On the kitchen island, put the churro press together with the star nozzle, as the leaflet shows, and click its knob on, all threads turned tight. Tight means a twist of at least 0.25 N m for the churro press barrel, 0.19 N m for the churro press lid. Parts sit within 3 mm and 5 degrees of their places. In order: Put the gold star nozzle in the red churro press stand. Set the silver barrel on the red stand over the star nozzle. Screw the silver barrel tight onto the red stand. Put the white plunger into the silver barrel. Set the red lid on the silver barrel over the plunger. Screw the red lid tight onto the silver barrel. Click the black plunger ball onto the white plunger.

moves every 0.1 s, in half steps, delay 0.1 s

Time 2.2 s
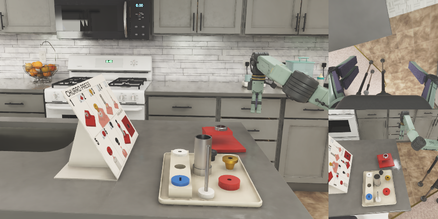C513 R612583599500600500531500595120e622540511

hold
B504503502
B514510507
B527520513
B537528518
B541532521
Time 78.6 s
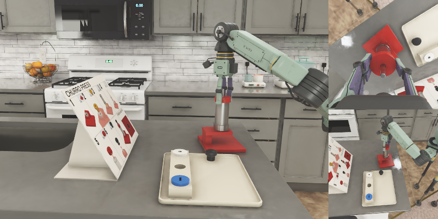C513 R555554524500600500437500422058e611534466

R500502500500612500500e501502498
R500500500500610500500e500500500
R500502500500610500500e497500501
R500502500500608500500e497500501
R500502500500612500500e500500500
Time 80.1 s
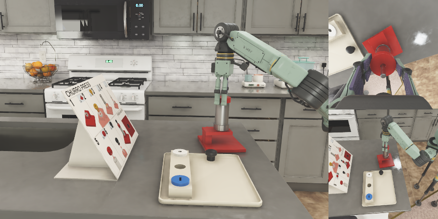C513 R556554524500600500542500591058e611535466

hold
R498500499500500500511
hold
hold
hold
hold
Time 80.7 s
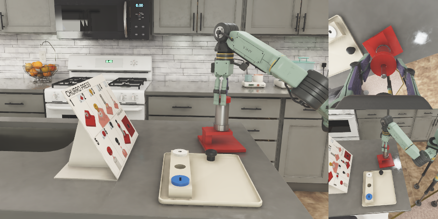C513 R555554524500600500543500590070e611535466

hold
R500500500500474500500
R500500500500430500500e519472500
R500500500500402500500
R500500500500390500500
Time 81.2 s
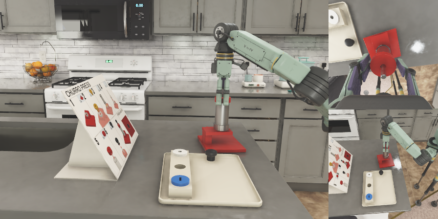C513 R555555524500600500509500600069e612533466

R500500500500390500500
R500500500500390500500e516480503
R500500500500390500500e506492502
R500500500500390500500e502496501
R500500500500390500500e498502499
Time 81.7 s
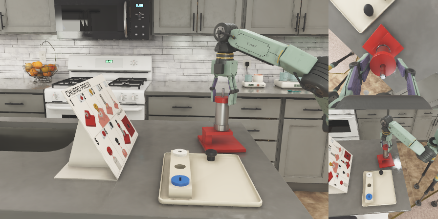C513 R555555524500600500419500559069e617526467

R500500500500390500500e502498501
R500500500500388500500e500500500
R500500500500390500500e500500500
R500500500500390500500e502498501
R500500500500390500500e500500500
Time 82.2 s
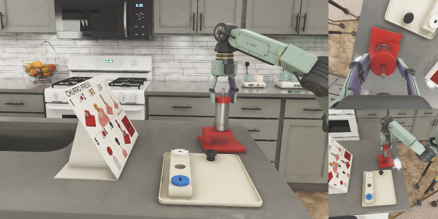C513 R555555524500600500409500459069e617526467

R500500500500392500500e496504499
R500500500500390500500e498502499
R500500500500390500500e498502499
R500500500500390500500e502496501
R500500500500392500500e500500500
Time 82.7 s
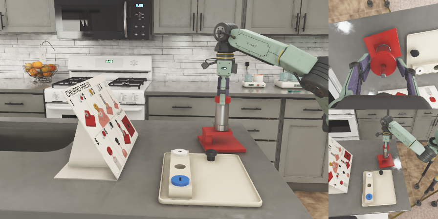C513 R555554524500600500489500401069e617526467

R500500500498390499500e500500500
R500500500500390500500e502496501
R500500500500390500500e500500500
R501500498500392500494e496506499
R500500500500390500500e500502500
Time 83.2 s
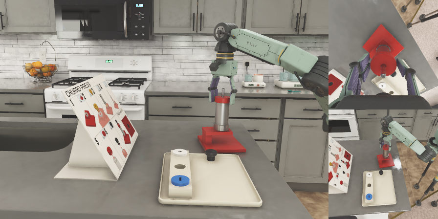C513 R555554524500600500581500441069e618525467

R500500500500442500487
R500500500500528500500
R500500500500590500500
R499502502500608500500
R499502502500610500500
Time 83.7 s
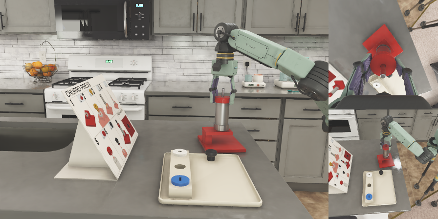C513 R556554524500600500576500436059e615529466

R500502500500608500494
R500502500500608500500e487518500
R500502500500610500500e497502501
R500502500500610500500e500498500
R500502500500610500500e497500501
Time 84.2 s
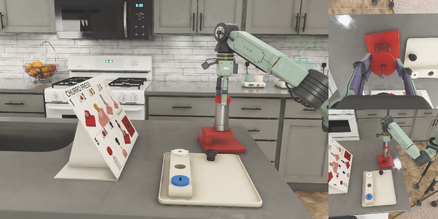C513 R556555524500600500483500401058e611535466

R500502500500610500500e497500501
R500502500500610500500e500500500
R500502500500610500500e500500500
R500502500500610500500e500500500
R500502500500608500500e500500500
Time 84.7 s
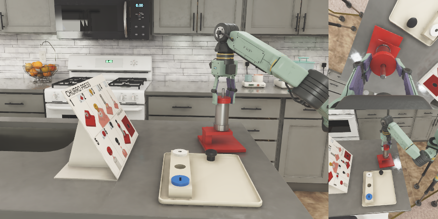C513 R556555524500600500406500465058e611535466

R500502500500608500500e500500500
R500502500500610500500e500500500
R500502500500612500500e497500501
R500502500500612500500e497500501
R500502500500610500500e500500500
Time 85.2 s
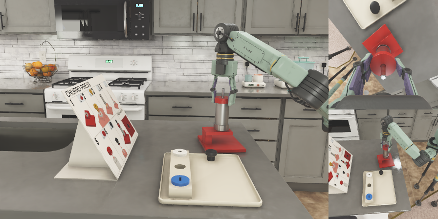C513 R556555524500600500423500563058e611535466

R500502500500608500500e500500500
R500502500500610500500e500500500
R500502500500612500500e500502500
R500502500500610500500e500502500
R500502500500560500511e504492499
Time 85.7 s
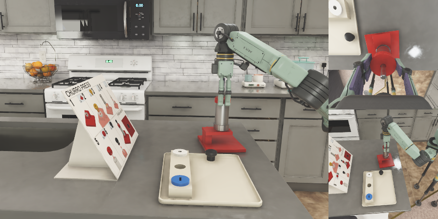C513 R556555524500600500515500599058e611535466

R500500500500472500500
R500500500500412500500
R500500500500392500500e528460504
R500500500500390500500
R500498500500388500500e516476503
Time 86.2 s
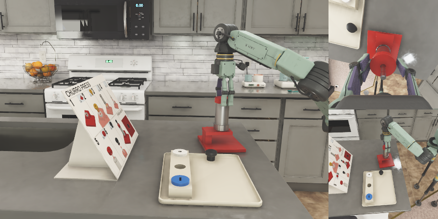C513 R556555524500600500468500595069e615529466

R500498500500392500500e508490501
R498502499500390500500e502498501
R498500499499390502500e503500499
R500500500499392502500e501502498
R500500500500390500500e496506499
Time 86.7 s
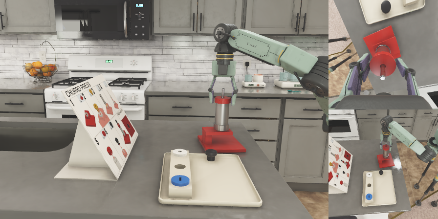C513 R555555524500600500402500520069e618525467

R500500500500390500500e496504499
R500500500500392500500e502498501
R500500500500390500500e500502500
R500500500500392500500e502498501
R500500500500392500500e501498498
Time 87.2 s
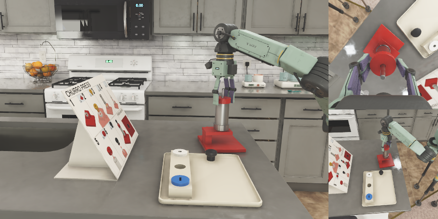C513 R555555524500600500433500426069e617526467

R500500500500390500500e501500498
R500500500500392500500e502498501
R500500500500392500500e500500500
R500500500500392500500e498504499
R500500500500388500500e500502500
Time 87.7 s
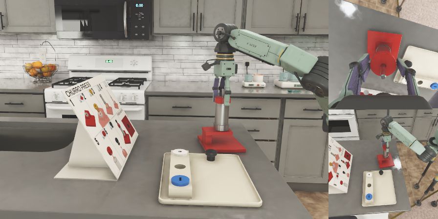C513 R555555524500600500530500404069e618525467

R500500500500388500500e498504499
R500500500500414500500e496502499
R500500500500462500500
R500500500500490500500
hold
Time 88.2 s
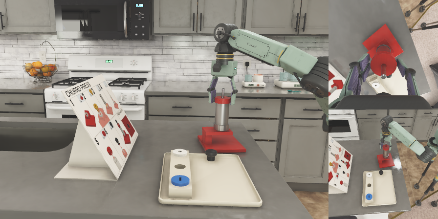C513 R555555524500600500585500447069e617526467

hold
R500500500500500500485
hold
hold
hold
hold
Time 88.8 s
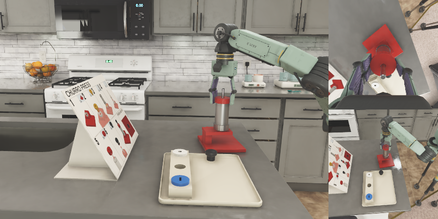C513 R556555524500600500585500447059e617526467

hold
R499500502500500500494
hold
R499502502500526500500
R499502502500570500500
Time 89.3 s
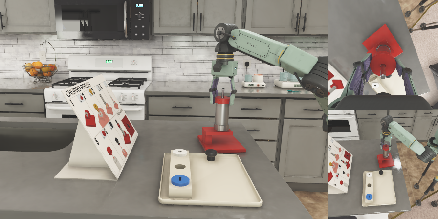C513 R556555524500600500584500445058e617526467

R499502502500600500500
R499502502500608500500
R499502502500610500500
R499502502500608500500e483526500
R499502502500608500500e494510500
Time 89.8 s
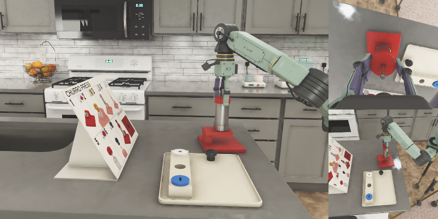C513 R556555524500600500505500400058e612534466

R499502502500608500500e500502500
R499502502500610500500e500502500
R500502500500612500500e500502500
R500502500500610500500e501502498
R500502500500608500500e500500500
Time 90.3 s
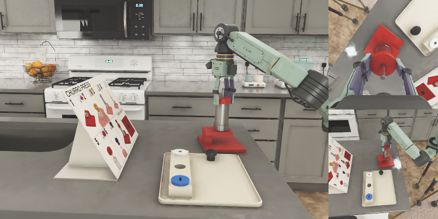C513 R555555524500600500417500445058e611536466

R500502500500610500500e500500500
R500502500500610500500e500500500
R500502500500608500500e498500499
R500502500500610500500e498502499
R500502500500608500500e500500500
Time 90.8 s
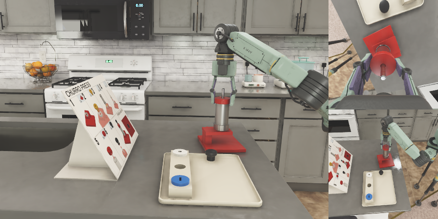C513 R556555524500600500410500544058e611536466

R500502500500610500500e500500500
R498502499500596500500e500500500
R498502499500574500500e500500500
R498502499500562500500e500500500
R498502499500556500500e497500501
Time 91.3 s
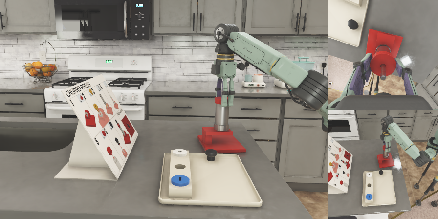C513 R556555524500600500475500597058e611536466

R498502499500554500500e497502501
R498502499500554500500e499500502
R498502499500542500500
R498502499500520500500
hold
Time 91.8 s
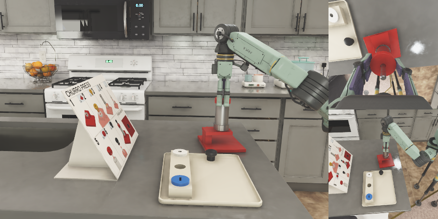C513 R556555524500600500519500598058e611536466

hold
R498502499500502500516
hold
hold
hold
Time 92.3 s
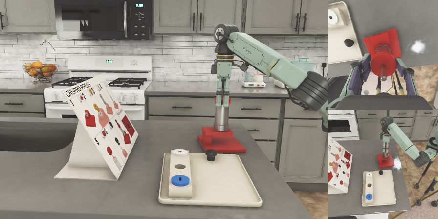C513 R555556524500600500521500598069e610536466

hold
hold
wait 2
R499478502503494503500
R498452499506486508500
R493430491508472513500
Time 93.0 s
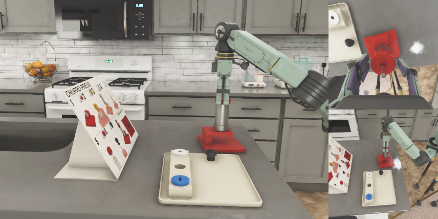C513 R555552524498600502518499598074e611536466

R481424481511456517481
R461460459509436518500e534470488
R446506437506420515500e535486478
R445550421502414511500
R454572418497418508500
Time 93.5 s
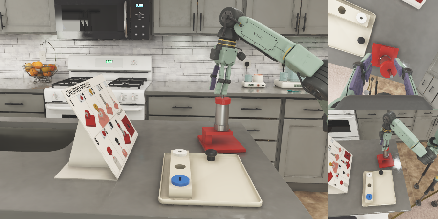C513 R546544513482598502463491593055e618528464

R470586415492420504500
R485590421490428499500
R494592426489436496500
R498588434491442495500
R499576453495458496500
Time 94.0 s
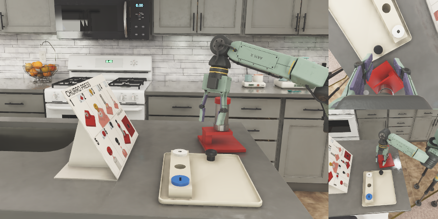C513 R540568492487598483412497548055e623532458

R500566468497474497500
R501554484497486497500
R499536496
R500518500
hold
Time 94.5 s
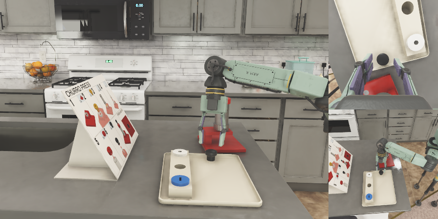C513 R540582486493597478405500531055e622537455

hold
hold
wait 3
R500522500
R502540501
R501542498
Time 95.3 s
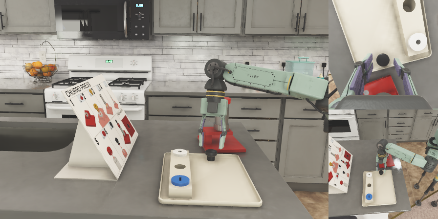C513 R540586486493597478405500531055e622538455

R500532500
R500518500
R500506500
hold
R500500500500500500460
R500500500500500500460
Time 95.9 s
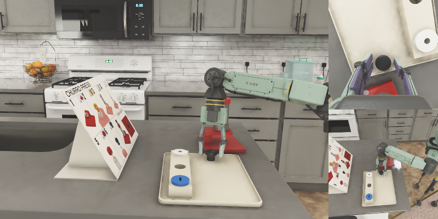C513 R540592486493597478405500531055e622541453

R500500500500500500460
R500500500500500500460
R500498500500500500460
R500500500500500500490
R499500502500500500490
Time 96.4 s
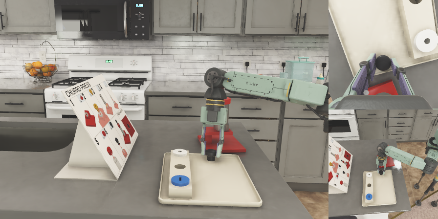C513 R540591485493597478405500531038e622541453

R500500500500500500490
hold
hold
hold
hold
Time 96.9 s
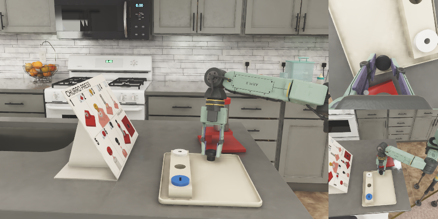C513 R540591485493597478405500531037e622541453

R499480502500508500500
R501454503500516500500
R504428508500528500500
R506414515500538500500
R510402527500548500500
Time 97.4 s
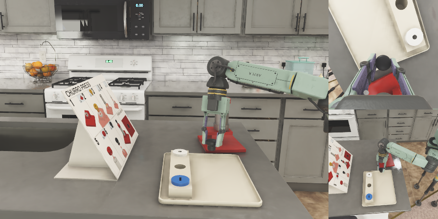C513 R541580487490597480411500546037e623538454

R516396539500554500500
R519398549500558500500
R523402557500562500500
R524408559500564500500e485486518
R524408564500568500500e479488523
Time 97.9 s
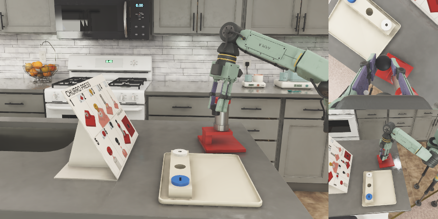C513 R546552499480597488449500586037e625529458

R526418566501570498500
R529424569499574497500
R526440564500570500500
R524456559500564500500
R520482547500552500500
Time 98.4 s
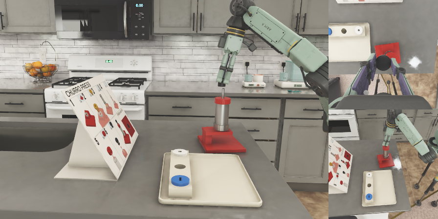C513 R553531517477597503513500599037e620526465

R515504537500540500500
R508520520501522498500
R504524508501508498500
R499516502
hold
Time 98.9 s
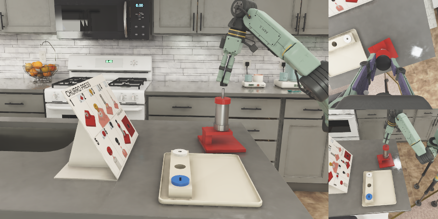C513 R556534524480598508538500593037e616529466

R500500500
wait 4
R500502500
R500506500
R500510500
R500512500
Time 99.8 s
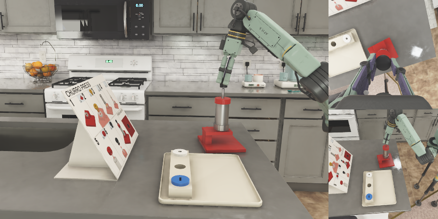C513 R556535524479598508537500593037e616530465

R500512500
R498512499
R498512499
R500512500
R500510500
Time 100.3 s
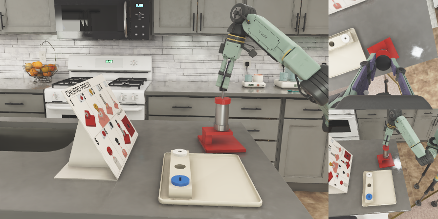C513 R556538524479598508537500593037e616532464

R500510500
R500510500
R498514499
R497518501
R496522501
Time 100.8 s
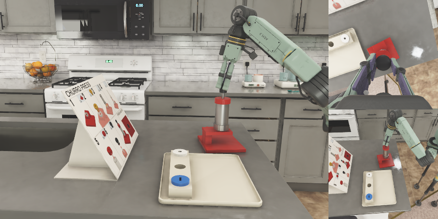C513 R556540524479597508537500593037e616533463

R496528501
R494532500
R494532500
R496504501500500500500
R497504501501500498500
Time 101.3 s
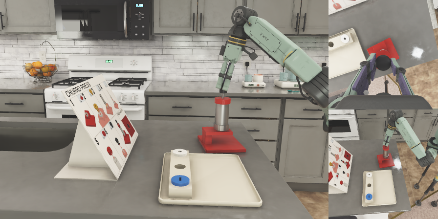C513 R556540524478597508537500593037e616533462

hold
R500504500
hold
hold
R500502500499502497500
R500502500499502496500
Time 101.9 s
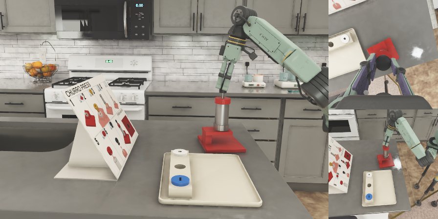C513 R556540524478597509537500593037e616533462

hold
hold
R500502500501500498520
hold
hold
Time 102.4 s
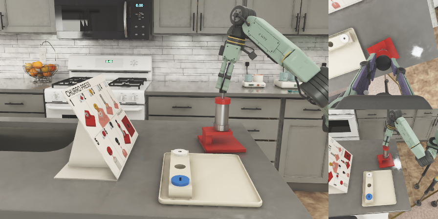C513 R556540524480598509538500592039e616533463

hold
hold
hold
hold
hold
R502476501499500502500
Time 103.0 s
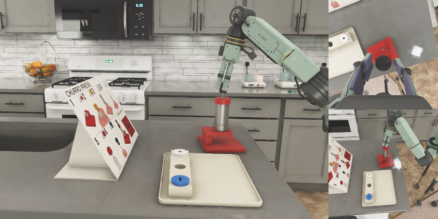C513 R556540524480598509538499592057e615533463

R508454501501500504500
R542448500502500507500
R573454498501500509523
R582466497501500509500
R577478499502500505500
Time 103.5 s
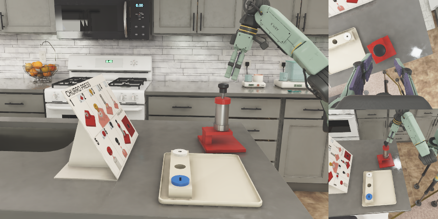C513 R567529524474596510538501592060e620529462

R558488499503500503500
R540492499
R519496500
R506500500
hold
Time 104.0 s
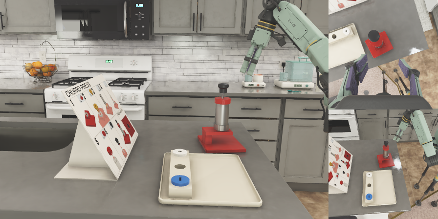C513 R578526524472595511538501592080e626528458

hold
hold
hold
hold
hold
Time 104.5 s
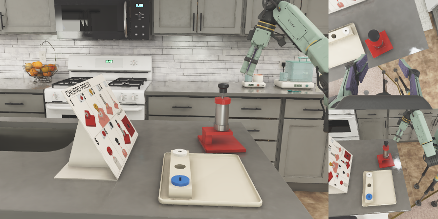C513 R578526524472595511538500592080e626528458

hold
hold
hold
hold
hold
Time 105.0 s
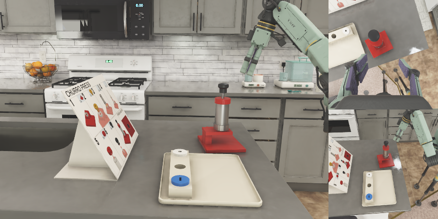C513 R578526524472595511538500592080e626528458

done
